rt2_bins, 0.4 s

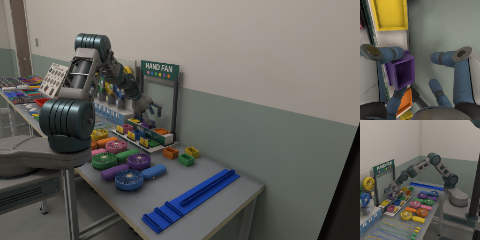R 677 160 115, 64 2 -77, 58 -67 46, 75, tips 0 -54 157, 40 0 155, 0 40 155, -54 0 157. Base. Camera -7 -760 464, 67 68 -30, 73 -68 7

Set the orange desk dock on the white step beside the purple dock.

0 128 128 130 128 128 128 100 128 128 128 136 128 129 128 135 129 127 128 128 128 128 128
